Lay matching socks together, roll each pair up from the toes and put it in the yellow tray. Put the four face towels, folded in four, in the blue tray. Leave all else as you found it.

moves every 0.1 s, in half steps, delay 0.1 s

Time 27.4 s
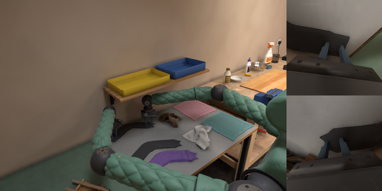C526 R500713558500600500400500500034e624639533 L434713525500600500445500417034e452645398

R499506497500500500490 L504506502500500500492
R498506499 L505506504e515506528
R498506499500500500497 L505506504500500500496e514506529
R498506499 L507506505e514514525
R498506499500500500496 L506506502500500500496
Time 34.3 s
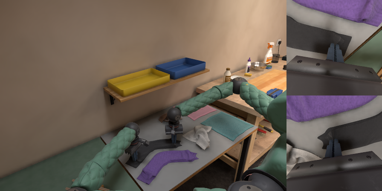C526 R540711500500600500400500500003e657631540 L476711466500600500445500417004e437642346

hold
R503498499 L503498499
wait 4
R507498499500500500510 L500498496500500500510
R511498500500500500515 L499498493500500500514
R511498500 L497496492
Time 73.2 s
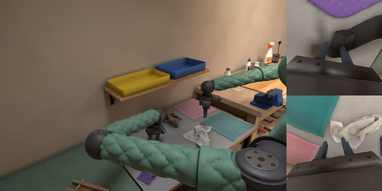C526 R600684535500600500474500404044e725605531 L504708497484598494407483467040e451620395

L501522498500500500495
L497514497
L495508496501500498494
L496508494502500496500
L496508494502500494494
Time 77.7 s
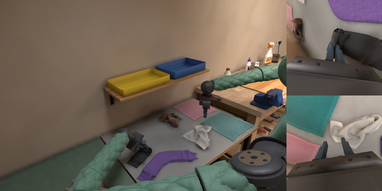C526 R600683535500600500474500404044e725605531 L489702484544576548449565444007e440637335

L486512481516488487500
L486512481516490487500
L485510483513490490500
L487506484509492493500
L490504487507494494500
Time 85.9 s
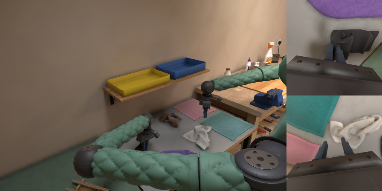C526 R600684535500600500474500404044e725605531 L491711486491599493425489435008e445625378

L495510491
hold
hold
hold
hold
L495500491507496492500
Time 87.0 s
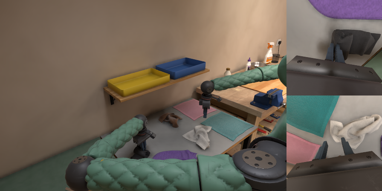C526 R600684535500600500474500404044e725605531 L489707484506600506428508431007e442627366

L494476487518492482500
L488480482520492482500e493508443
L485482479521492480500e493506437
L487480480521492480500
L487480480520492482500
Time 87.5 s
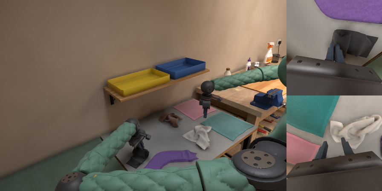C526 R600683535500600500474500404044e725605531 L486702480521595524437532429007e439628349

L487484478522492483500
L485490472525492480500
L480498468526490478500
L479502466529490477500
L479502466528490479500
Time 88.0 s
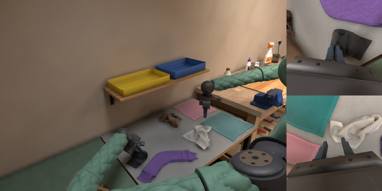C526 R600683535500600500474500404044e725605531 L482700474534583545450556434007e439631329

L480508468525490482500
L484510476520492487500
L485514479518494488500
L487512480517494490500
L489510480514496493500
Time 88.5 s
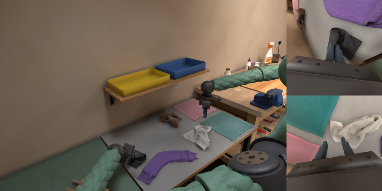C526 R600683535500600500474500404044e725605531 L477703467541566563464575444007e442635311

L492508482509496495500
L492506484507496494500
L493508484508498497500
L497504490505500498500
hold
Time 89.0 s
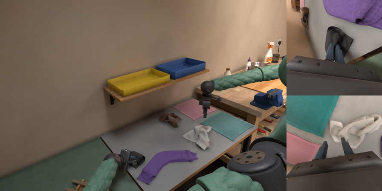C526 R600683535500600500474500404044e725605531 L474706462541559569469580450007e444636304

L500496500
hold
hold
hold
hold
L503498499
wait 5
L504494502500500500503
L506492502500500500510
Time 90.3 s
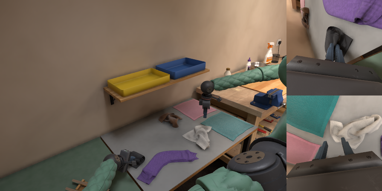C526 R600683535500600500474500404044e725605531 L474706462542559569469581450007e444637303

L506492502
L504492502500500500507
L503492503
L504492502
L500492496e497496507
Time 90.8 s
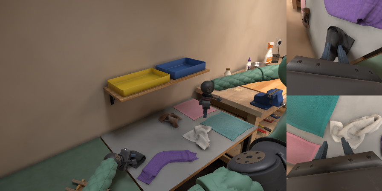C526 R600683535500600500474500404044e725605531 L474705463542559569469581450024e444637304

L496490488497500501503
L492490484
L492492482497500501500
L492492482497500503500
L493490484496500505503
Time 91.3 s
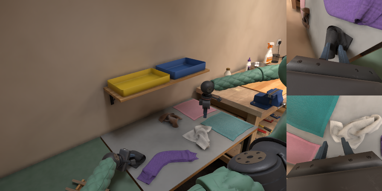C526 R600683535500600500474500404044e725605531 L473703460542560568469580448027e444634302

L498484495488500508500
L504478502478500513500
L508472507474500515500
L508474507472500517500
L506474507472500517500
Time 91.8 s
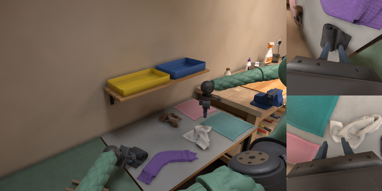C526 R600683535500600500474500404044e725605531 L472699459536572559462569438030e443630304

L506474507474500517517
L512480513473502519500
L516486519471504518532e485492589
L520490525471504518500e486490598
L520488525470504520525
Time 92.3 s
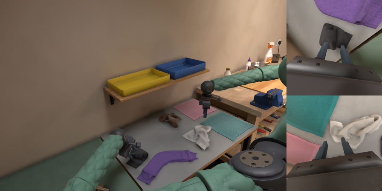C526 R600683535500600500474500404044e725605531 L474695463524589538452545424051e439627318

L521488524470504520500
L519488523471504518514
L519488523471506518500
L517486522474506517500
L512490513482502512500
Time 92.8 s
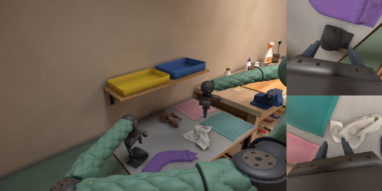C526 R600684535500600500474500404044e725605531 L479692469508599512444515419090e438623342

hold
hold
hold
hold
hold
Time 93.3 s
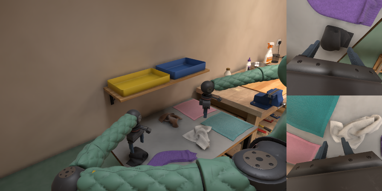C526 R600683535500600500474500404044e725605531 L480691471503600504443505418090e438622350

L500500500
L498500499
L499498497
hold
hold
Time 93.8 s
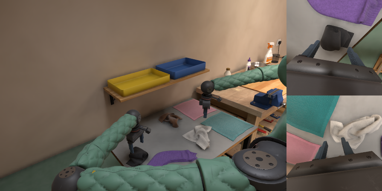C526 R600684535500600500474500404044e725605531 L480692471503600504443505418090e438622350

hold
L512518518490508509478
L523538539481516516460
L531548551477520519460e525508631
L529544546477518519467
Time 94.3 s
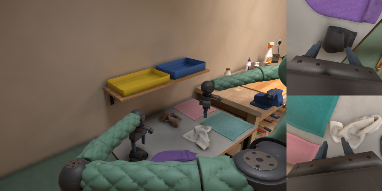C526 R600683535500600500474500404044e725605531 L483697477496600495437494423069e440623360

L519536527486510514500
L508532507
L498528495
L498530495
L499530497
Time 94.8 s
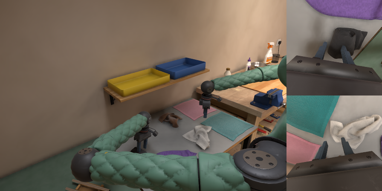C526 R600683535500600500474500404044e725605531 L486707482488598487433482428047e444626375

L501530498500502500495
L499518497501502498500
L497506497503500499495
L496506494503500497500
L496506494503500497494
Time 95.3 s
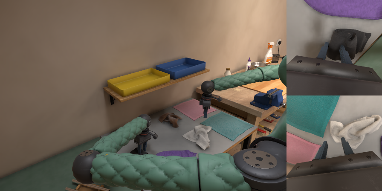C526 R600684535500600500474500404044e725605531 L486711482488598487433482428038e444628375

L494506493
L497508492503500497495
L495508491
L496508494503500497494
L496508494503500497500
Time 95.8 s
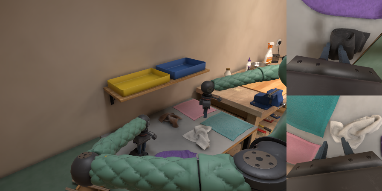C526 R600684535500600500474500404044e725606531 L485711480489599489432484428024e443628373

L497508492504500495494
L495510491
L495510491503500497494
L495510491
L495510491503500497494e501504498
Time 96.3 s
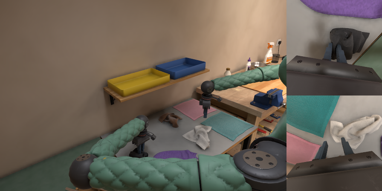C526 R600684535500600500474500404044e725605531 L484711480491599491432487428015e443629370

L495510491
L495512491503500497494
L496512490501500498494
hold
L497512492
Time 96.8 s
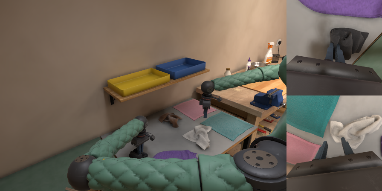C526 R600684535500600500474500404044e725605531 L483711479492599492432489428009e442628368

hold
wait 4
L496502490507498492500
L494492487517496485500
L493484484520494482500
L494478487520496482500
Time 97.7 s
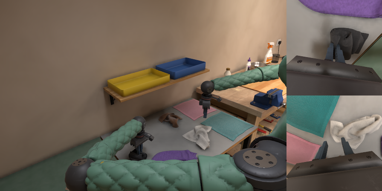C526 R600684535500600500474500404044e724605531 L482710478497600497432496427008e441628362

L496472490520496482500
L496472490520494482500
L493474484520496482500
L491478479520496482500
L488480476522494483500
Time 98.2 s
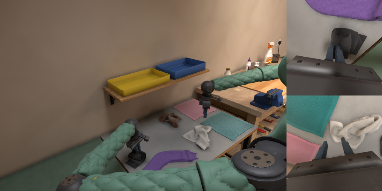C526 R600683535500600500474500404044e725605531 L481704475513598515436520425008e439630346

L488480476522496483500e500502442
L488478476522496483500
L488478476522496483500
L487486469525494480500
L483492461528494479500
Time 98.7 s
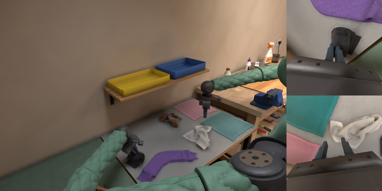C526 R600684535500600500474500404044e725605531 L477700470526590534444543429007e439630328

L479496455528496479500
L478496452528496479500
L481500458525496482490
L483504461519496486500
L485510468516496487500
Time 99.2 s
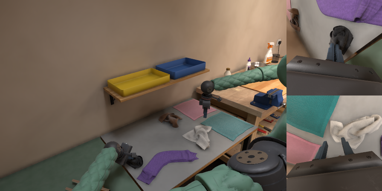C526 R600683535500600500474500404044e725605531 L472701460539573556457568440004e443631306

L486514471514498486500
L488514471511500489500
L487512469509500495500
L489512469506500496500
L489514469504500495500
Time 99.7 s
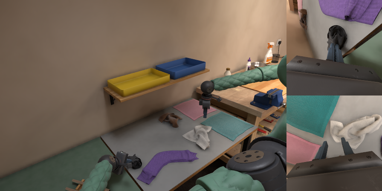C526 R600684535500600500474500404044e725605531 L469705455543561566466579449003e445633297

L493508475
hold
hold
L497500486497502501500
L497500486
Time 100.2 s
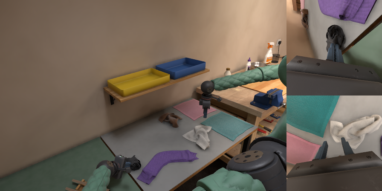C526 R600684535500600500474500404044e725605531 L468707453543558569468581451003e446634295

hold
L497500486496502498510
L499498487496502498506
L499494491497502501507
L504492502
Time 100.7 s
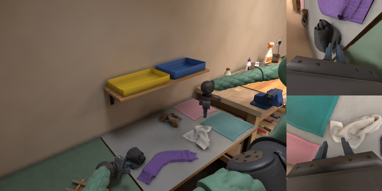C526 R600683535500600500474500404044e725605531 L467707451544558569469581451012e447634293

L507492505498502499513
L507492505
L505490504
L500490496499500502500
L494490487498500504503
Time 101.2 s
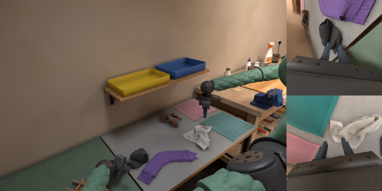C526 R600684535500600500474500404044e725605531 L468705452545559567468581451024e446634295

L492492484
L493492484497500501500
L493492484497500501500
L495490485495500502500
L499482493488500508500e492484514
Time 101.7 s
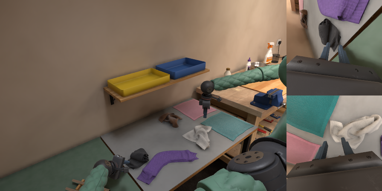C526 R600683535500600500474500404044e725605531 L466704449543561566467579449027e447631292

L504474502479500515504
L506470507474500517500
L508472507474500517504
L506470507474500517500
L506472507473502519517
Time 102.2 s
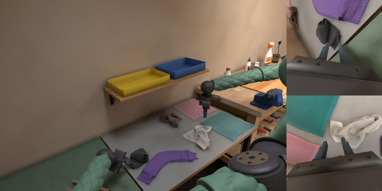C526 R600683535500600500474500404044e725605531 L466699449535576554458565436033e445627296

L511478511472504521500
L517486516472506521517
L518490518473508519500
L517490518473508519516
L516488519472508521500
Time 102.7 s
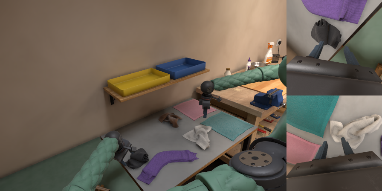C526 R600684535500600500474500404044e725605531 L468694452522592532446539425067e441626310

L518488518471508523517
L518488518471508523500e489490601
L517488516473508519500e492488594
L511488511482506512500e496494568
Le500504532
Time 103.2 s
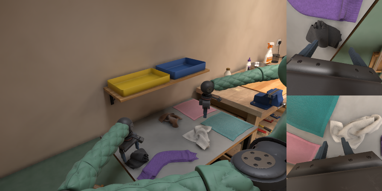C526 R600684535500600500474500404044e725605531 L472692457505600507436508423100e438624331

hold
hold
L522510526495506507497
L542522556488510513500
L557530573486514514500
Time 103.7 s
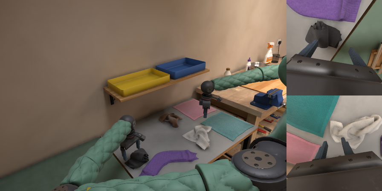C526 R600683535500600500474500404044e725605531 L474692459502600503434503425100e438624337

L555528572486514514500e516512632
L553526567485514516497
L549524561488514514500
L533528535493510508497
L511530511
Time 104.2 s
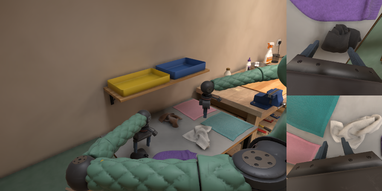C526 R600684535500600500474500404044e725605531 L488701478488599490426484434094e442628369

L499532497500500500497
L500532496
L499532497502500501497
L499530497
L500518496500500500497
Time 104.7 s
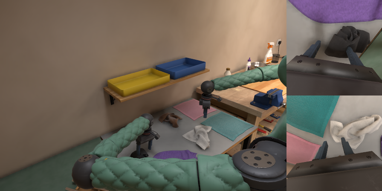C526 R600683535500600500474500404044e725605531 L489709479487598489425483436085e444632373

L498506495501500498500
L496502494503500499497
L494500493503500499500
L494500493502500496497
L494500493
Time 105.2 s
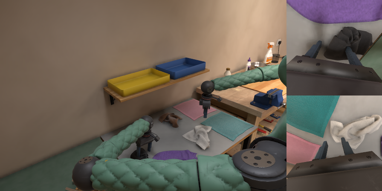C526 R600684535500600500474500404044e725605531 L489712479487599489425483436080e444633372

L494502493503500499497
L494502493503500499500
L495500491503500497497
L495500491e499498497
L494502493503500497497
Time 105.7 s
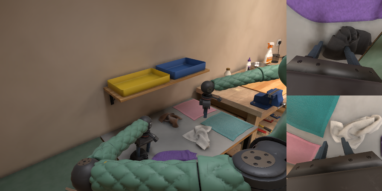C526 R600684535500600500474500404044e725605531 L487712478488599490425485436071e443633369

L494502493
L495502491502500496497
L495502491
L494502493503500497497
L494502493
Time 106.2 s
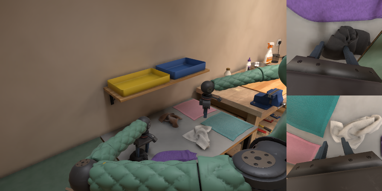C526 R600684535500600500474500404044e725605531 L486711477490599491425486435064e443632368

L495504491503500497497
L495504491
L495504491501500498497
L494504493501500498500
L494504493503500497497
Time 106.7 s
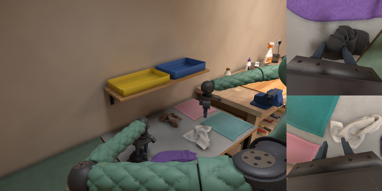C526 R600684535500600500474500404044e725605531 L485711476491599492425488435055e442632365

hold
L496504494501500498497
hold
L499504497500500500497
hold
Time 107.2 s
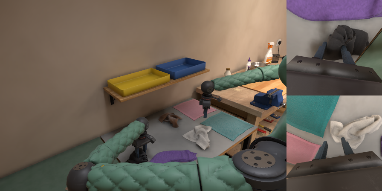C526 R600684535500600500474500404044e725605531 L484711475492599492424489436049e442632364

L500504496503498499497
L500504496
L501504498503500499497
hold
L501506498501500498497
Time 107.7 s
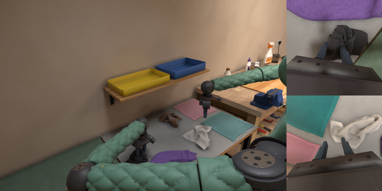C526 R600684535500600500474500404044e725605531 L484711475491599493425488435041e442632364

L503504499
L512498507504498495497
L521492517507498492500
L526488521508498490497
L527482524507496492500
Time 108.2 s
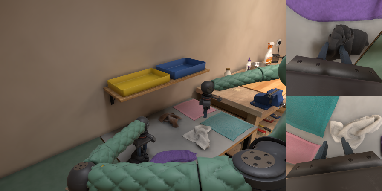C526 R600684535500600500474500404044e725605531 L486710477493600494425491434036e442633365

L528482522507496492497
L526478521510496491500
L513474512513496488497
L500468500515496484500e494500472
L494466493516496483497e492496462
